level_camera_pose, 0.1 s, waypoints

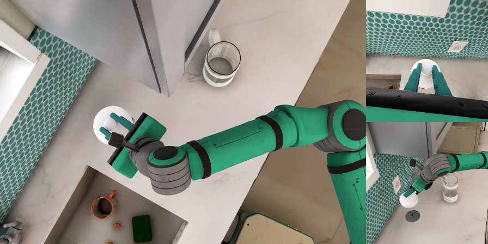R -169 962 94, -53 76 38, 58 0 81, 30. Camera 1270, 0 99 10, 100 0 0
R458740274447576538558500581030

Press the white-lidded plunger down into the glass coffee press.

R469733271447576537558500582000
